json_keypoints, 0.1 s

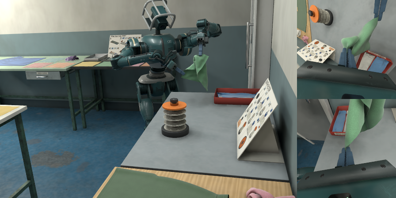R 524 15 206, 22 74 -63, 97 -24 5, 2. L 612 105 338, 44 -27 -86, -73 44 -51, 3. Base. Camera 2468 -714 712, -92 23 -31, 26 96 -6
{"right": {"points": [497.8, -74.5, 282.0, 513.4, 17.3, 205.6, 534.7, 12.1, 206.8]}, "left": {"points": [558.7, 136.8, 440.7, 603.3, 109.9, 332.0, 619.9, 99.8, 343.7]}, "base": [0.0, 0.0, 0.000]}

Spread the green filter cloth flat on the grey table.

{"right": {"points": [487.4, -72.7, 306.2, 507.4, 7.9, 218.8, 529.3, 1.3, 220.7]}, "left": {"points": [560.0, 138.7, 437.9, 602.4, 113.3, 328.0, 619.8, 102.7, 339.6]}, "base": [0.0, 0.1, 0.000]}
